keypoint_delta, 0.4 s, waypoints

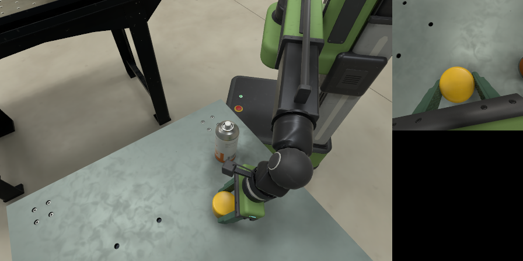R 38 617 191, -42 91 3, 7 0 100, 64. Camera 639, -5 82 58, 100 6 0

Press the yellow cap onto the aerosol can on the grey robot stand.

R500477500501500509499500489
